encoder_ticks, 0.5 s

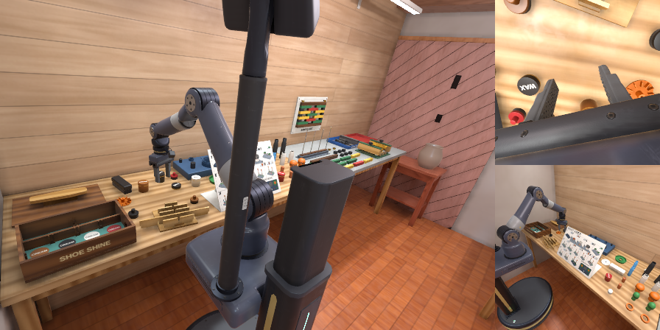R joints -9 53 64 -1 67 -18, 598 77 125, -6 -3 -100, -46 89 0, 59. Torso joints 505. Base. Camera -440 472 688, 69 -61 -39, -61 -78 12
1951,2646,2781,2034,2805,1840,59,505,0,0,2048

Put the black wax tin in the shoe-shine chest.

2064,2759,2589,2044,2848,1794,59,505,0,0,2048
